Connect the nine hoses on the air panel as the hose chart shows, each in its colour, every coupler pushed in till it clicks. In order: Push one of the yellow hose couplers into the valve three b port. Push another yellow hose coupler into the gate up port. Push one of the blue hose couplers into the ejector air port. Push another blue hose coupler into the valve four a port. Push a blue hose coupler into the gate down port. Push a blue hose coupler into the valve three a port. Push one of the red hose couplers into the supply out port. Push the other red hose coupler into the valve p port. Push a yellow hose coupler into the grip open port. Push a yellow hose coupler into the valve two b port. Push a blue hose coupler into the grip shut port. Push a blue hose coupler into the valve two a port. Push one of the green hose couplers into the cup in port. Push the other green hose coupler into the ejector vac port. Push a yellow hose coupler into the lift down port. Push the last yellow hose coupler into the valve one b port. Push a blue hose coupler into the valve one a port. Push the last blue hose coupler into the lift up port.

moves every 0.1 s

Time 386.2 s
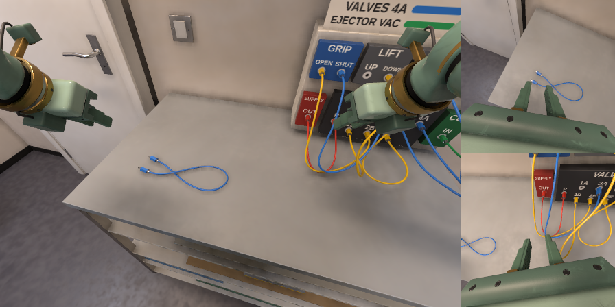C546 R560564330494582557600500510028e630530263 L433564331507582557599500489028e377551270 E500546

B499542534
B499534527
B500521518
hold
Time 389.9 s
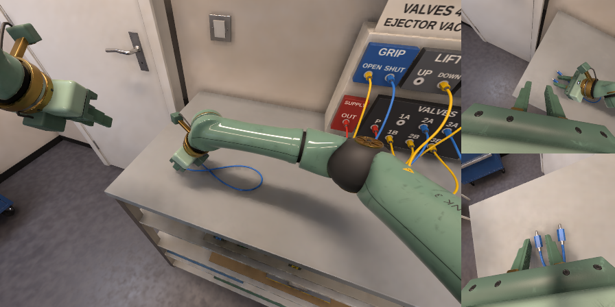C546 R460616348450582528548500588028e553564301 L433564331507582557599500489028e373551269 E500546

R500509499
R500505499
hold
hold
R500500500500500500472
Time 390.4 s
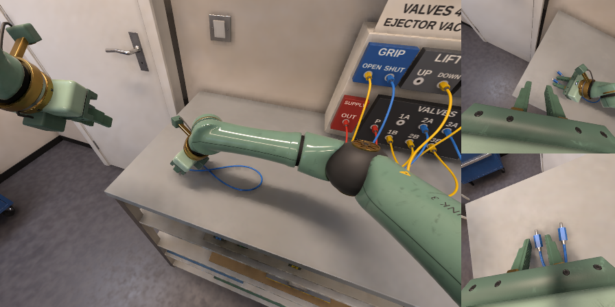C546 R460618348450582528548499588028e553565301 L433564331507582557599500488028e373551269 E500546

hold
hold
hold
R501497500
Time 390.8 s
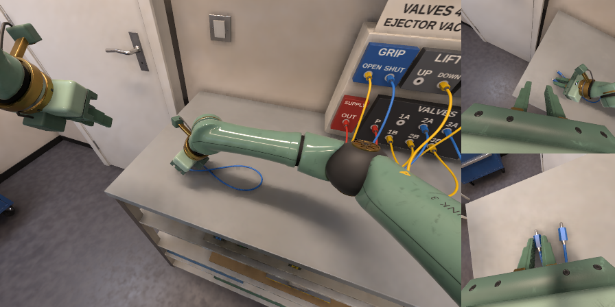C546 R460618348450582528548500588014e553565301 L433564331507582557599500488028e373551269 E500546

R501483500500501500500
R501466500500501501500
R502454500501503502500
R505448501501505502500
